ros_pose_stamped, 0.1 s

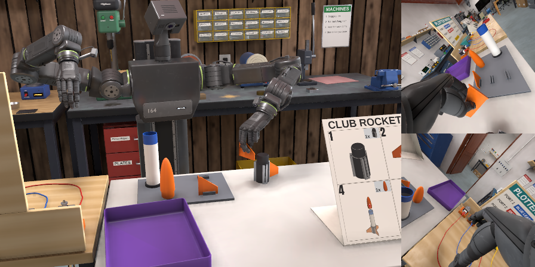R 440 -316 287, 0 0 -100, 100 0 0, 81, tips 13 -10 103, 18 89 104, 3 90 105, -11 90 102, -24 88 86. L 563 178 122, 4 -11 -99, -44 89 -12, 0, tips 13 -34 104, 19 -44 105, 5 -42 105, -9 -36 47, -18 -35 42. Base. Camera 1682 -209 533, -94 20 -29, 22 97 -3
right_pose: {position: {x: 0.4396, y: -0.3156, z: 0.2867}, orientation: {x: -0.707, y: -0.707, z: 0.001, w: 0.000}}
right_gripper: {position: 0.0806}
right_thumb: {thumb_x: 0.0126, thumb_y: -0.0103, thumb_z: 0.1033}
right_index: {index_x: 0.0177, index_y: 0.0890, index_z: 0.1043}
right_middle: {middle_x: 0.0033, middle_y: 0.0895, middle_z: 0.1052}
right_ring: {ring_x: -0.0105, ring_y: 0.0900, ring_z: 0.1022}
right_little: {little_x: -0.0237, little_y: 0.0879, little_z: 0.0857}
left_pose: {position: {x: 0.5631, y: 0.1780, z: 0.1217}, orientation: {x: -0.224, y: 0.973, z: -0.060, w: 0.007}}
left_gripper: {position: 0.0000}
left_thumb: {thumb_x: 0.0135, thumb_y: -0.0343, thumb_z: 0.1037}
left_index: {index_x: 0.0193, index_y: -0.0440, index_z: 0.1046}
left_middle: {middle_x: 0.0050, middle_y: -0.0424, middle_z: 0.1049}
left_ring: {ring_x: -0.0088, ring_y: -0.0357, ring_z: 0.0467}
left_little: {little_x: -0.0184, little_y: -0.0353, little_z: 0.0423}
base: {forward: 0.0000, left: 0.0000, turn_left: 0.000}

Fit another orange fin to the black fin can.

right_pose: {position: {x: 0.4396, y: -0.3157, z: 0.2866}, orientation: {x: -0.707, y: -0.707, z: 0.001, w: 0.000}}
right_thumb: {thumb_x: 0.0125, thumb_y: -0.0103, thumb_z: 0.1033}
right_index: {index_x: 0.0178, index_y: 0.0890, index_z: 0.1043}
right_middle: {middle_x: 0.0033, middle_y: 0.0895, middle_z: 0.1053}
right_ring: {ring_x: -0.0106, ring_y: 0.0899, ring_z: 0.1022}
left_pose: {position: {x: 0.5782, y: 0.2039, z: 0.1315}, orientation: {x: -0.112, y: 0.992, z: -0.065, w: 0.006}}
left_gripper: {position: 0.0005}
left_thumb: {thumb_x: 0.0175, thumb_y: -0.0693, thumb_z: 0.0807}
left_index: {index_x: 0.0153, index_y: -0.0262, index_z: 0.0949}
left_middle: {middle_x: 0.0034, middle_y: -0.0227, middle_z: 0.0911}
left_ring: {ring_x: -0.0090, ring_y: -0.0358, ring_z: 0.0465}
left_little: {little_x: -0.0179, little_y: -0.0349, little_z: 0.0427}
base: {forward: 0.0000, left: -0.0001, turn_left: 0.000}
